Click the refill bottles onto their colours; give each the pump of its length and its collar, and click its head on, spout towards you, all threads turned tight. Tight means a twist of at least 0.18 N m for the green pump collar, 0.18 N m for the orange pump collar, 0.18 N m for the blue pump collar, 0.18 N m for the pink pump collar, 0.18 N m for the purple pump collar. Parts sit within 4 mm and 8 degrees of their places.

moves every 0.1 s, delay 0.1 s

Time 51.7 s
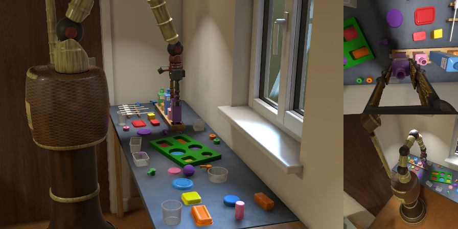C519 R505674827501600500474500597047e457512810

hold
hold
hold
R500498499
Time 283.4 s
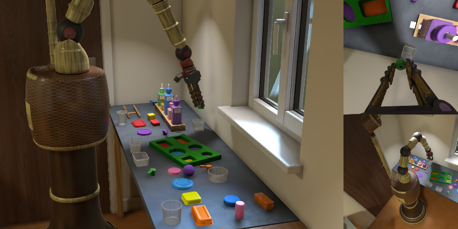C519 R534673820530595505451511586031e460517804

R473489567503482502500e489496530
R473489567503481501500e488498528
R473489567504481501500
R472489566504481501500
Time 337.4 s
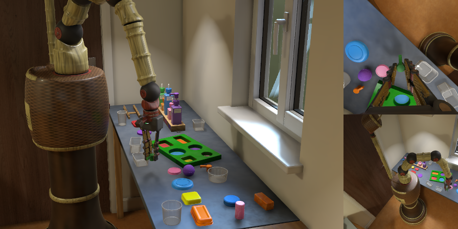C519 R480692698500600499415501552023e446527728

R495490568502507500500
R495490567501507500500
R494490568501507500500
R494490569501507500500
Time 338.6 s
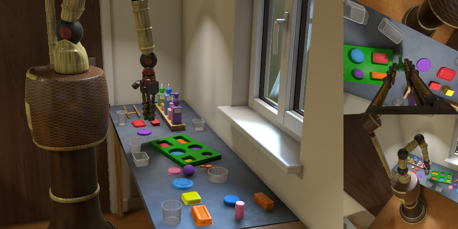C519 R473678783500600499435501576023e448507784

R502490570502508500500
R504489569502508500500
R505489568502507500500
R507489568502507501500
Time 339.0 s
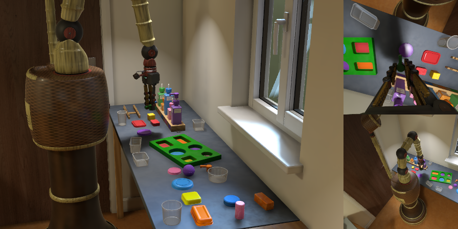C519 R473674812501600498444502583023e444505804

R508489568502507501500
R508489568502507500500
R508490568502507500500
R508489567501507500500
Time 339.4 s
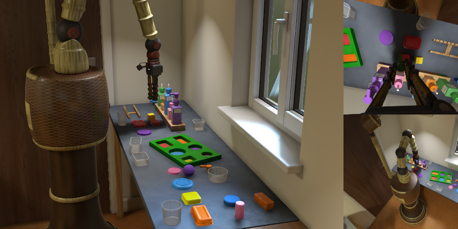C519 R476670841500600499452501588023e440505820

R509489567501507500500
R509489567502507500500
R509489567502507501500
R508489567501507501500
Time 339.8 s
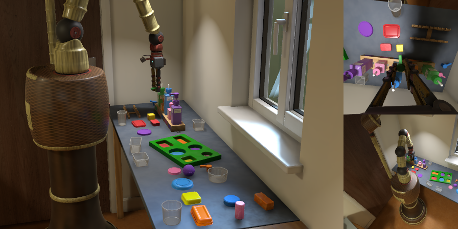C519 R479666870501600499461501592023e437508834

R509489566501507500500
R508491563501507499500
R506496550502506500500
R504502534502504500500
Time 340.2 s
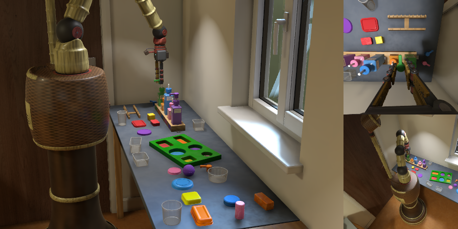C519 R483663898500600498471502596023e436514847

R502503516
hold
hold
hold
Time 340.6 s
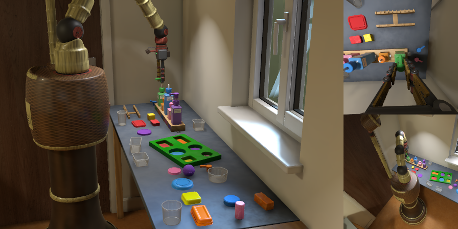C519 R484664908500600500475500597023e437518851

hold
hold
hold
R500498498
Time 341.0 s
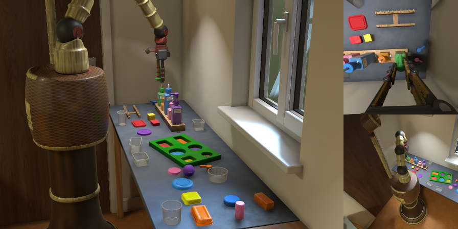C519 R484664908500600500475500597023e437518852

R500498497
hold
hold
hold
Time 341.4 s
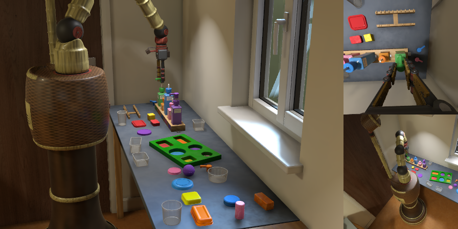C519 R484664907500600500475500597023e437518851

R499500499
R500502499500501500500
R500503498500502499500
R500504498
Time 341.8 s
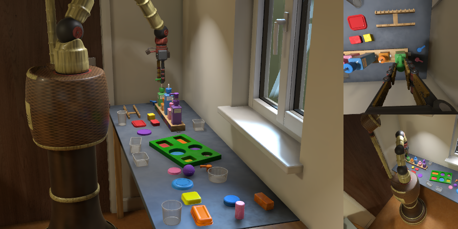C519 R484665907500600500475500597023e437519852

R499504498
R499504498500500500500
R500504499
R500505499
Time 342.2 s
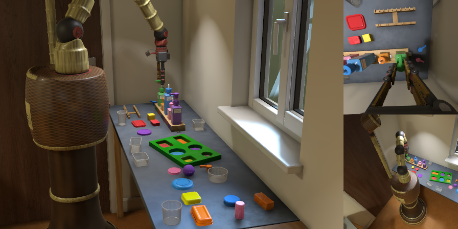C519 R484667907501600500476501597023e437520852

R500505499
R500505499
R500506499
R500507499
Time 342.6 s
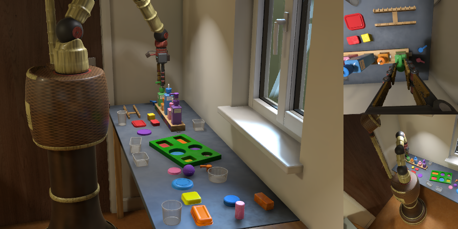C519 R484669907500600499476501597023e438522853

R500508499
hold
hold
R500504499
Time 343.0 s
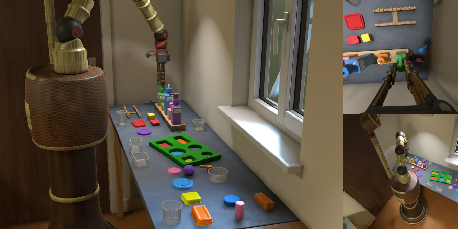C519 R484669907500600500476501597023e439523853

R499501499500500500515
hold
R499500499
hold
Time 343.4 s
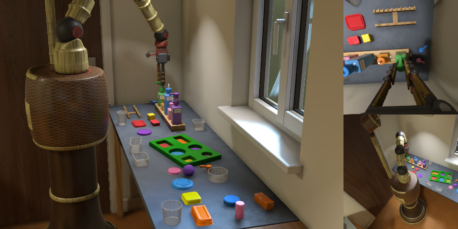C519 R484669907500600499476501597023e438523853

hold
hold
R499497498
hold
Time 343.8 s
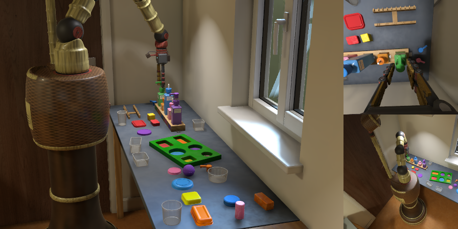C519 R484670907500600499476501597038e438522853

hold
hold
hold
R500484499500500500503
R498470501500501500500
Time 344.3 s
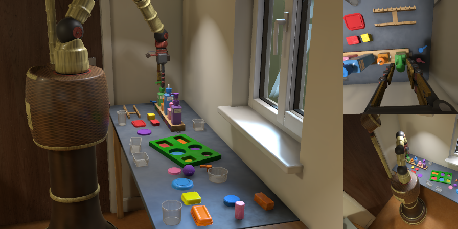C519 R484670907500600499476501597038e438522853

R492466514500509503500
R483478527500518507500
R480502539500526510500
R479526542501532513500
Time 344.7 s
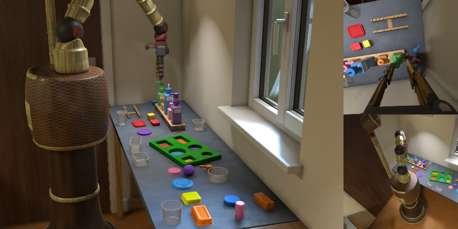C519 R481659913496600500489500599041e435518853

R482544535503534514500
R486551526505533512500
R490555515505525509500
R493554508504516505500
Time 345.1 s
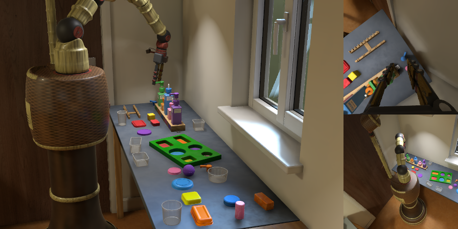C519 R473675929479598507536501593041e440535862

R496545503503508502500
R498533501
R500518499
hold
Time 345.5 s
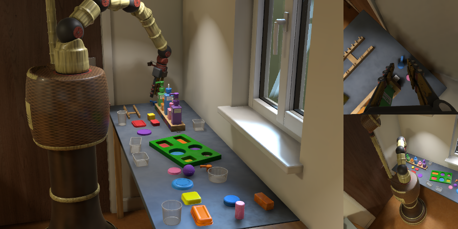C519 R472695932476596513549500587041e444550866

hold
hold
hold
hold
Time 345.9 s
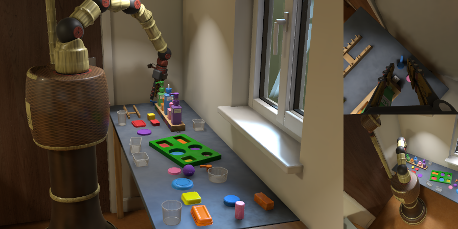C519 R472696931476596514549500587041e444551866

R500507499500499500500
R500516498500498500500
R500520498
R501516499500499500474
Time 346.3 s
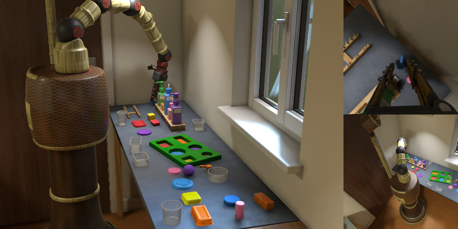C519 R472700931476596513548500588041e445555866

R500509499
hold
hold
hold
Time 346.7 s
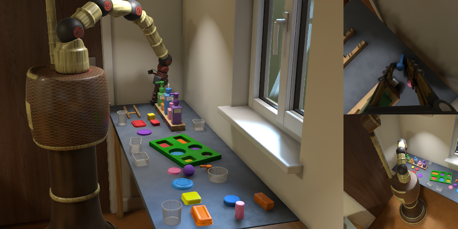C519 R472706931476596513547500588039e446560867

hold
hold
hold
hold
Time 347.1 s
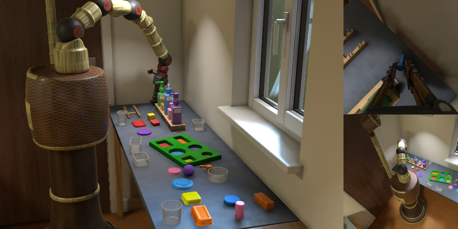C519 R472705931476596513547500588024e446560867

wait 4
R499498498
hold
R499497498
hold
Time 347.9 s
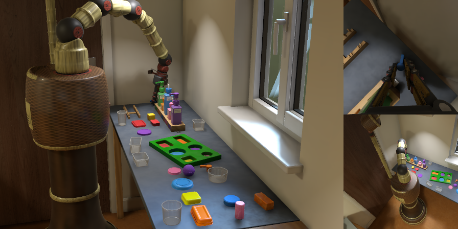C519 R472705931476596513547500588023e446560867

hold
hold
R499480498
R499461497
R502442495
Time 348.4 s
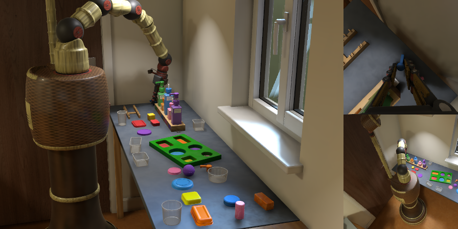C519 R472703931475596513547500588023e445557867

R502435489500499500500
R505431483500491500500
R507434476499482501500
R511441466499477501500
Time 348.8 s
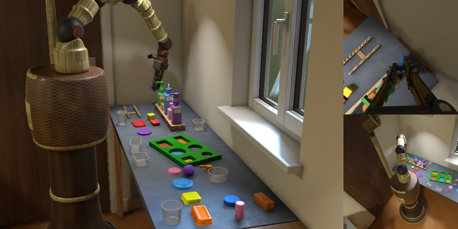C519 R473677927476596513543499590023e443536860

R514449456499475501500
R517461446499475501500
R520472439498475500500
R521483434498475500500
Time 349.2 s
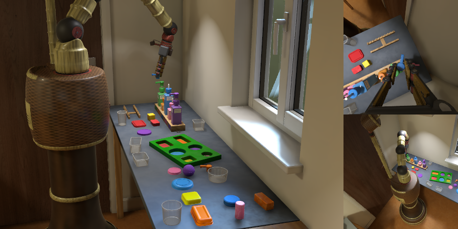C519 R480656910473596504510499600023e443520850

R522489433499475500500
R521492433499475500500
R521493436499476500500
R517499449498481500500
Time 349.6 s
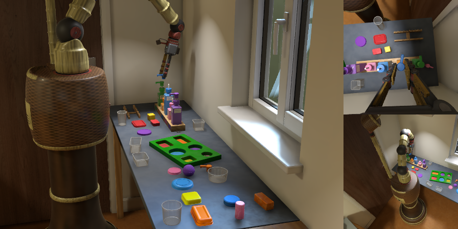C519 R489651883473596494474499597023e447514838

R512504464498487499500
R505505481499493499500
R501501493500497500500
hold
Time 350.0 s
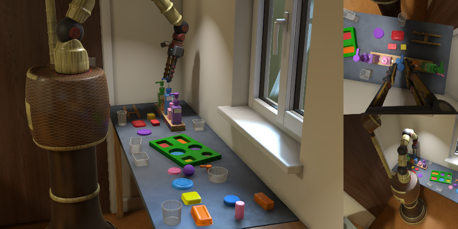C519 R495652867475596488455500589023e449512832

hold
R499499498
R500501498
R500503498499500500500
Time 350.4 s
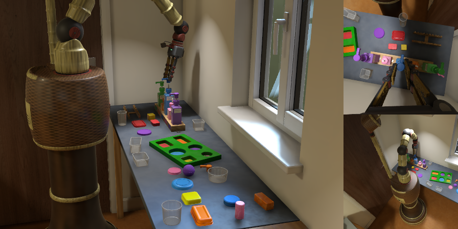C519 R495652867475596487455500589023e450513832

R500505498499501500500
R499504499
R499504499
R499504499
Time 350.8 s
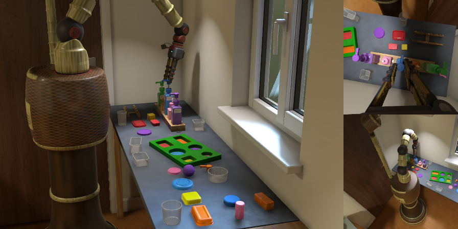C519 R495655867475596486455501589023e451514833

R499504499
R499504499
R499505499
R499506499
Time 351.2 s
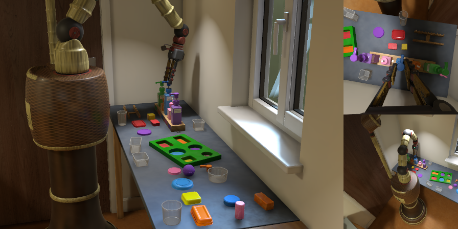C519 R495656867475596486455501589023e451516834

R499507499
R499507499
R499508499
hold
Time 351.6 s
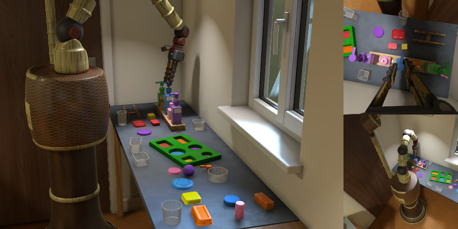C519 R495657867475596486455501589023e452517834

hold
R498504499
R498501498500500499514
R498500498
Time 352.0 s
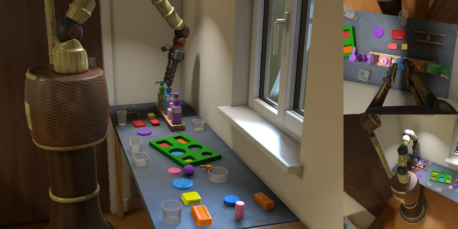C519 R495657867475596486455501589023e452517834

hold
hold
hold
hold
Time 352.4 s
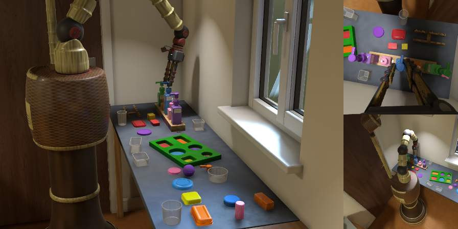C519 R495658867475596486455502589036e452517834

hold
R500498499
hold
hold
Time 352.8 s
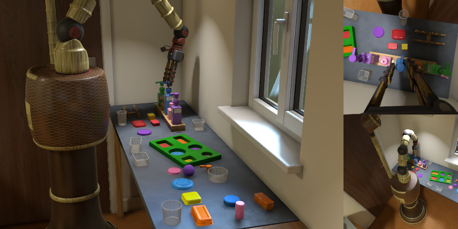C519 R495658867475596486455502589037e451516834

hold
R499482499500500500504
R498467504501499500500
R496469525502493497500
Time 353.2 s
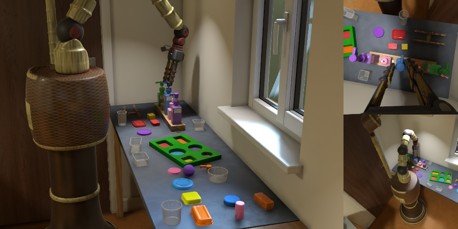C519 R495656867475596486455502589037e451515834

R491485547503486495500
R490500562503482494500
R491510567504480494500
R491518564506480495500
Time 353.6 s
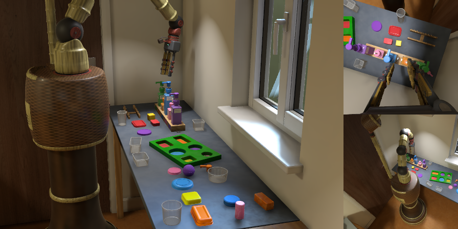C519 R492648884483598486441501581041e444513841

R491523560507480495500
R491529556508480495500
R491535554508480495500
R492544548508480495500
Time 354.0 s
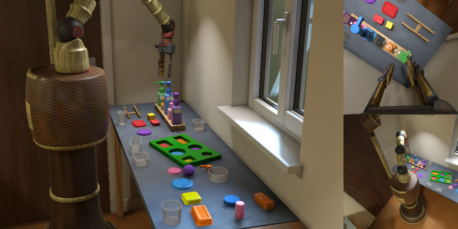C519 R489659912494599491420501560041e440523855

R494551541508482496500
R496558529506488498500
R498560519
R499552508502499499500
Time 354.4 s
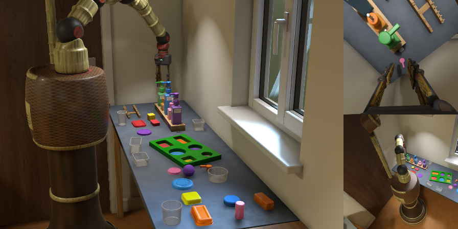C519 R485680930499600498408500538041e439541866

R499538502
R499519499
hold
R500498498
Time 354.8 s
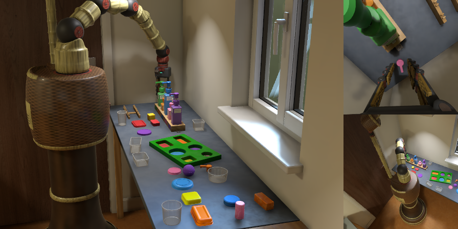C519 R485698933500600499407500537041e441555870

hold
hold
hold
hold
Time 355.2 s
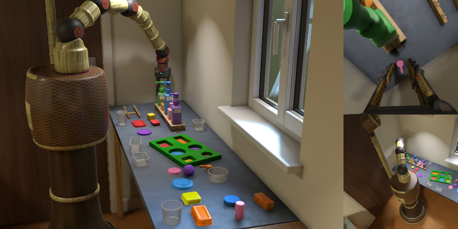C519 R485698933500600500407500537041e441555870

R500498499
hold
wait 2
R500507498500501500500
R500515498500503500500
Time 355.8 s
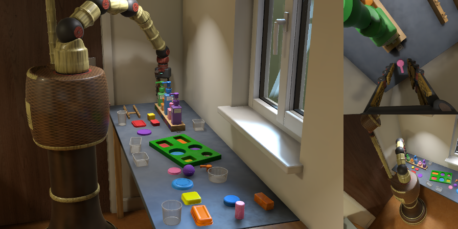C519 R485698933500600500407500537041e441556870

R499520498
R500517499501501500473
R499510499
hold
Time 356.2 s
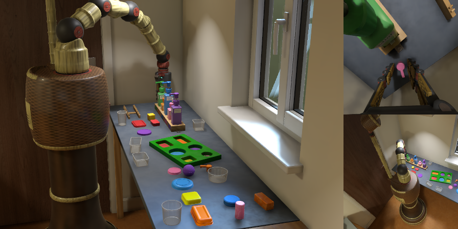C519 R486706933500600500408500540041e442562871

hold
hold
hold
hold
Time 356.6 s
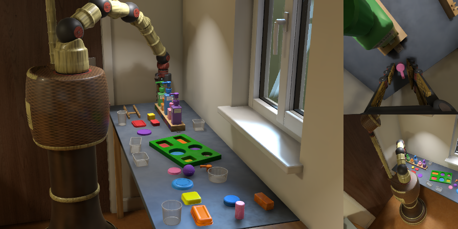C519 R486707933500600500408500540033e442563871

hold
hold
hold
hold
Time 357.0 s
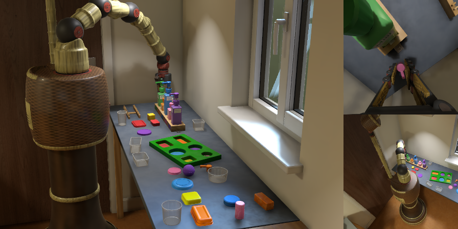C519 R486707933500600500408500540023e442563871

hold
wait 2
R499497498
hold
hold
